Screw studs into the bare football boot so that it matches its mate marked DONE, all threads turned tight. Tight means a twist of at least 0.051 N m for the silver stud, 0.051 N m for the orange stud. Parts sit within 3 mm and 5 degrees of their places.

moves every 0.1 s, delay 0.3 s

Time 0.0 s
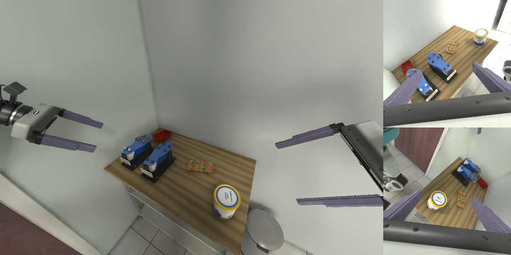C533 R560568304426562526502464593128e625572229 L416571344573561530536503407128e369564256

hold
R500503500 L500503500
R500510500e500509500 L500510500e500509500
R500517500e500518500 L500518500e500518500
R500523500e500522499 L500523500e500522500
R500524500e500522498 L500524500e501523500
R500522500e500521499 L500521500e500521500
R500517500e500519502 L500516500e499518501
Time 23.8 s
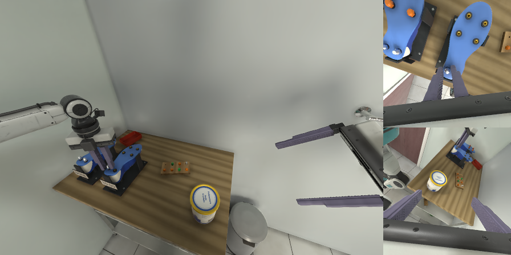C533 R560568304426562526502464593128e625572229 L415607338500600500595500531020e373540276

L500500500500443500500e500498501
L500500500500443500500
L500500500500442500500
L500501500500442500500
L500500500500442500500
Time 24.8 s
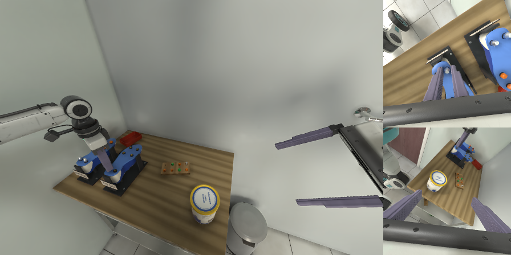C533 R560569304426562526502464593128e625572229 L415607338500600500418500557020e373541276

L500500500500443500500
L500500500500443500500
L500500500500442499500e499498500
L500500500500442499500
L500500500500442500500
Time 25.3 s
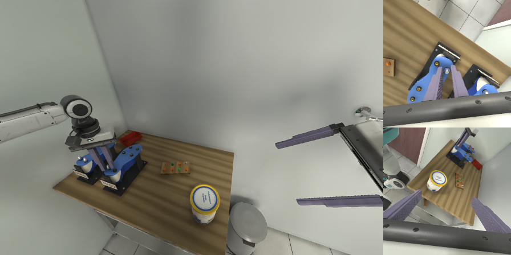C533 R560568304426562526502464593128e625572229 L415607338500600500412500452020e373540276

L501501500500443500500
L500500500500447500500
L500500500500467500500
L500500500500489500500
hold
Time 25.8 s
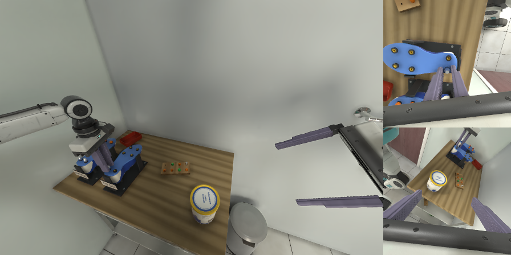C533 R560569304426562526502464593128e625572229 L415607338500600500504500400020e373541276

L500500500500500500500
hold
L500500500500500500489
hold
hold
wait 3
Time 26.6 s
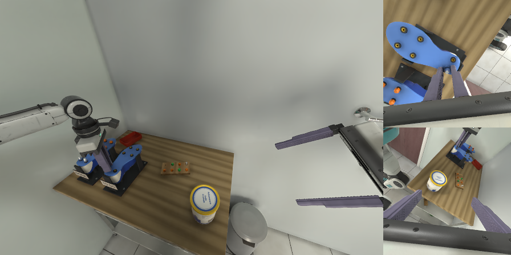C533 R560569304426562526502464593128e625572229 L415607338500600500533500406020e373541276

L500500500500503500500
L500500500500519500497
Re501500500 L500500500500538500497e500497500
Re499503502 L500500500500550500497
L500500500500555500497
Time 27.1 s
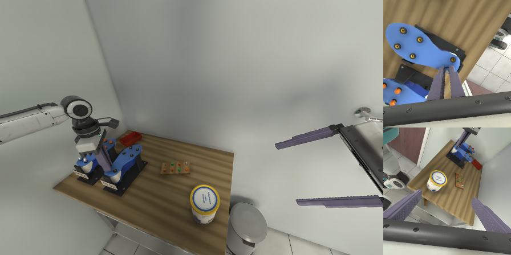C533 R560569304426562526502464593128e625572229 L415607338500600500527500404012e373541276

L500500500500557500497
L500500500500557500505
L500500500500557500500
L500500500500558500500
L500500500500558500500e499498500
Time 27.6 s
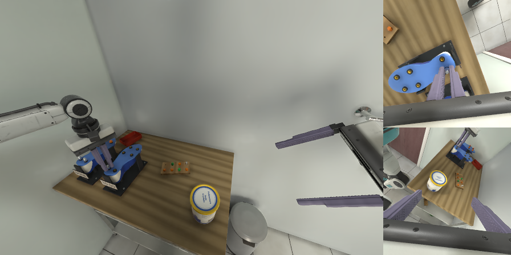C533 R560568304426562526502464593128e625572229 L415607338500600500434500425012e373540276

L500500500500558500500
L500500500500558500500
L500500500500557500500
L500500500500557500500
L500500500500558500500
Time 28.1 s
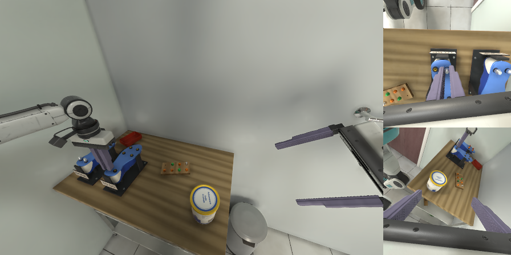C533 R560569304426562526502464593128e625572229 L415607338500600500403500526012e373541276

Re501500500 L500500500500558500500e500497500
L500500500500558500500
L500500500500558500500
L500500500500557500500
L500500500500557500500
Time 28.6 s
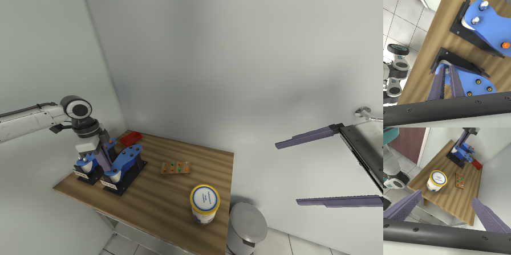C533 R560568304426562526502464593128e625572229 L415607338500600500480500598012e373540276

L500500500500558500500
L500500500500558500500
L500500500500558500500e500498501
L500500500500558500500
L500500500500553500500
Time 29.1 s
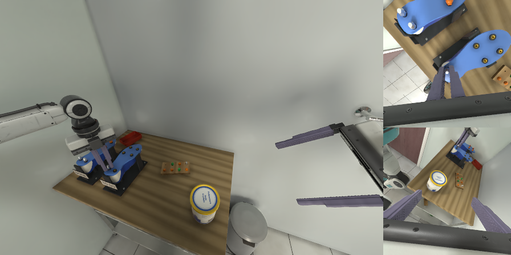C533 R560568304426562526502464593128e625572229 L415607338500600500579500561012e373541276

L500500500500533500500
hold
hold
hold
L500500500500500500510
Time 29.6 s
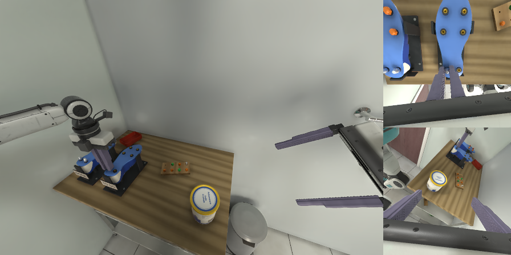C533 R560569304426562526502464593128e625572229 L415608338500600500598500481012e373541276

L500500500500500500508
hold
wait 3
L500500500500490500500
L500500500500471500500
L500500500500456500500
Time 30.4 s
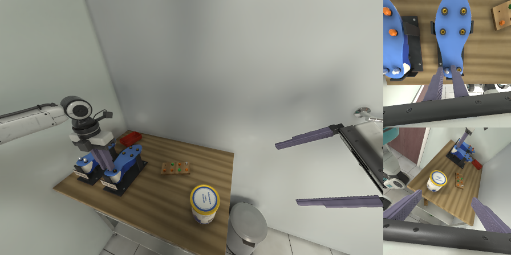C533 R560569304426562526502464593128e625572229 L415608338500600500598500481020e373541276

Re501500500 L500500500500447500500e500497501
L500500500500443500500
L500499501500443500500
L500500500500443500500
L501500500500442500500
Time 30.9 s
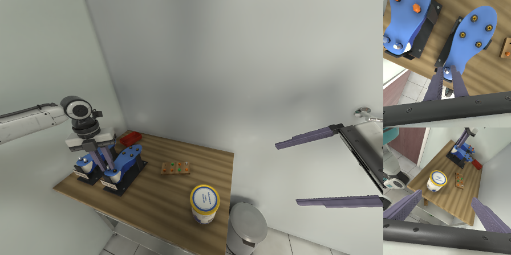C533 R560569304426562526502464593128e625572229 L415607338500600500591500541020e373540276

L500500499500442500500
L500500500500443500500
L500500500500443500500e500498501
Re498503502 L500501500500442500500
L500500500500442500500
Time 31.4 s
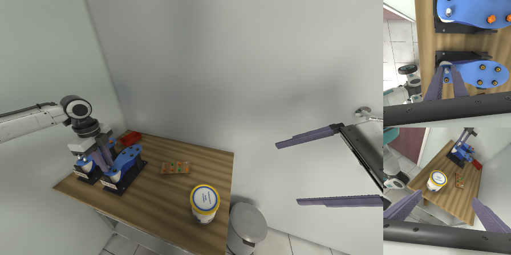C533 R560568304426562526502464593128e625571229 L415607338500600500504500600020e373541276

L500500500500442500500
Re500500500 L500500500500442500500e500497500
L500500500500443500500
L500499500500443499500
L500500500500442499500
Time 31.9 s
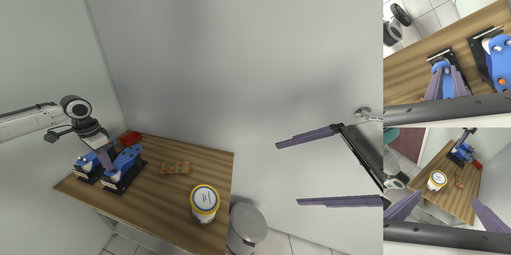C533 R560568304426562526502464593128e625572229 L415607338500600500412500548020e373541276

L500500500500442500500
L500500500500443500500
L500500500500443500500e500498501
L500501500500442500500
L500500500500442500500
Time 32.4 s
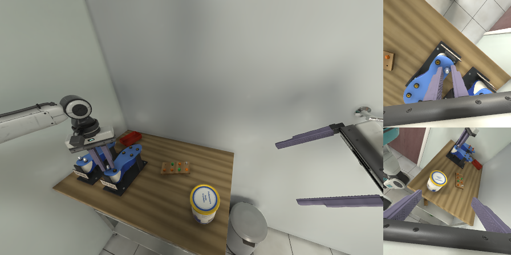C533 R560568304426562526502464593128e625572229 L415607338500600500418500442020e373541276

L500500500500442500500
L500500500500456500500
L500500500500480500500
L500500500500495500500
hold
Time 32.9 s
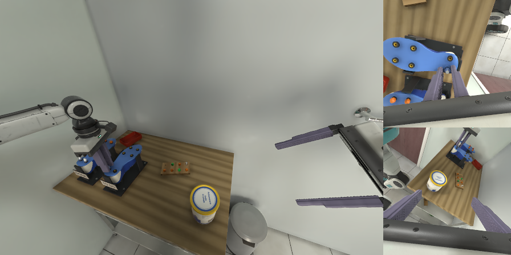C533 R560569304426562526502464593128e625572229 L415608338500600500515500401020e373541276

hold
L500500500500500500489
hold
hold
hold
hold
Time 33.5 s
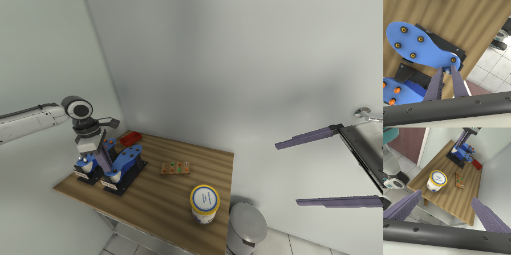C533 R560569304426562526502464593128e625572229 L415608338500600500533500406020e373541276

hold
L500500500500511500497
L500500500500529500497
Re501500500 L500500500500544500497e499497499
L500500500500553500505
L500500500500556500500
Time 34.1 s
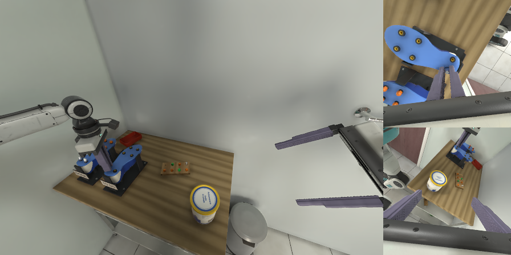C533 R560569304426562526502464593128e625572229 L415608338500600500521500402012e373541276

L500500500500557499500
L500500500500558500500
L500500500500558500500
L500500500500558500500
L500500500500557500500e500497501
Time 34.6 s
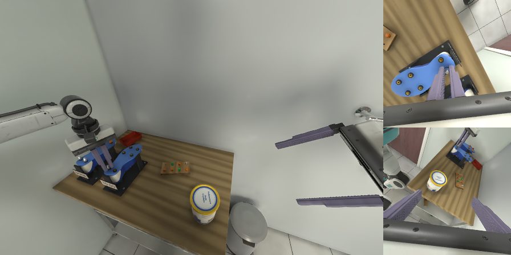C533 R560568304426562526502464593128e625572229 L415607338500600500426500432012e373540276

L500500500500557500500
L500500500500558500500
L500501500500558500500
L500500500500558500500
L500500500500558500500
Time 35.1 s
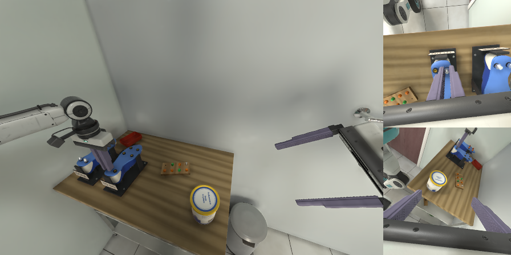C533 R560569304426562526502464593128e625572229 L415608338500600500407500536012e373541276

L500500500500557500500
Re501500500 L500500500500557500500e500497501
Re500503502 L500500500500558500500
L500500500500558500500
L501500500500558500500
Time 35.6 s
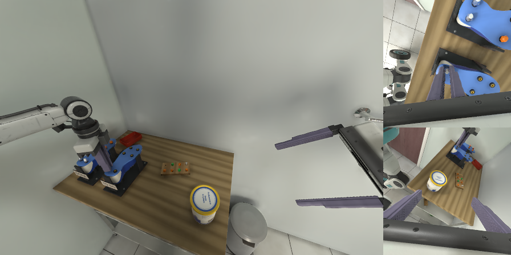C533 R560569304426562526502464593128e625572229 L415608338500600500490500600012e373542276

L500500500500558500500
L500500500500557500500e499498500
L500500500500557500500
L500500500500558500500
L500500500500545500500
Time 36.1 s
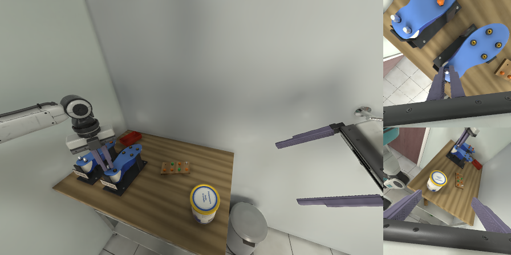C533 R560568304426562526502464593128e625572229 L415607338500600500585500552012e373541276

L500500500500521500500
hold
hold
L500500500500500500510
L500500500500500500508
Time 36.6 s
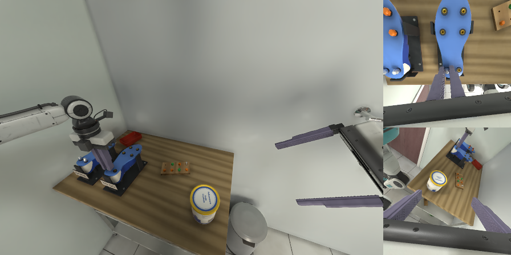C533 R560569304426562526502464593128e625572229 L415607338500600500598500481012e373541276

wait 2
L500500500500496500500
L500500500500480500500
L500500500500463500500
L500500500500451500500e499498500
L500500500500445500500
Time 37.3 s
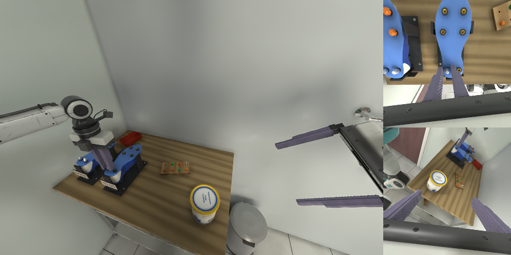C533 R560569304426562526502464593128e625572229 L415607338500600500599500484020e373541276

L500500500500443500500
L500500499500442500500
L500500500500442500500
Re501500500 L500500500500443500500e500497500
L500500500500443500500
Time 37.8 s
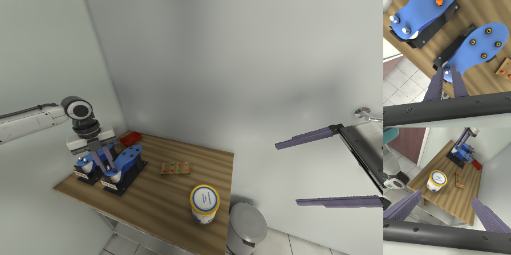C533 R560569304426562526502464593128e625572229 L415608338500600500573500568020e373541276

L500499500500442500500
L500500500500442500500
L500500500500442500500
L500500500500443500500
L500500500500443500500
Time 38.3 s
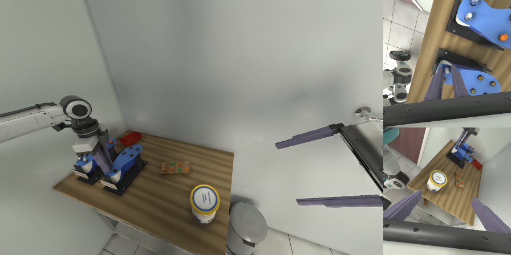C533 R560568304426562526502464593128e625572229 L415607338500600500471500596020e373540276

Re500501500 L500500500499442500500e500497501
L500500500500442500500
L500500501500443500500
L500501499500443500500
L500500500500442500500
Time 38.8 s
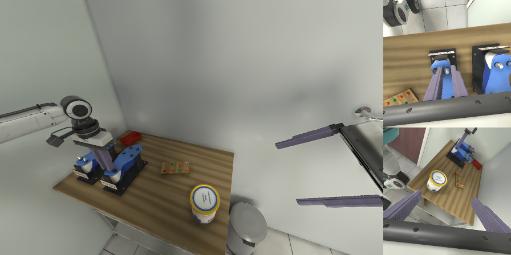C533 R560568304426562526502464593128e625572229 L415607338500600500401500516020e373540276

L500500500500442500500
L500500500500442500500
L500500500501442500500e498498499
L500500500501443500500
L500500500500447499500
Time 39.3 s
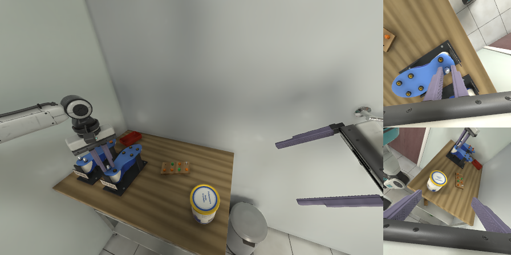C533 R560568304426562526502464593128e625572229 L415607338500600500442500419020e373540276

L500500500500467499500
L500500500500489500500
L500500500
L500500500500500500500
hold
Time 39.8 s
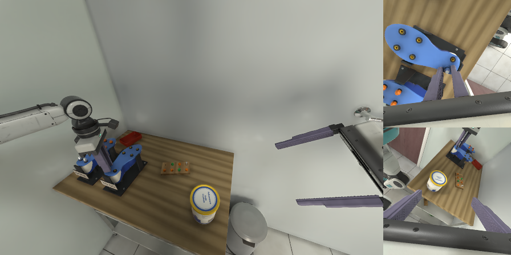C533 R560569304426562526502464593128e625572229 L415607338500600500532500405020e373541276

L500500500500500500489
hold
hold
hold
L500500500500503500500
L500500500500520500500
